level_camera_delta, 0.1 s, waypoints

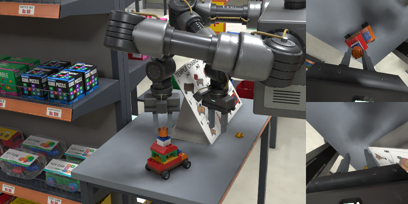R 200 687 1431, 0 100 0, -67 0 75, 43. L 8 635 1312, 0 100 0, 100 0 -5, 31. Base. Camera 788, -1 38 93, 100 4 0

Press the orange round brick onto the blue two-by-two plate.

R500500500500500499500 L500502500500501500469 B500500499
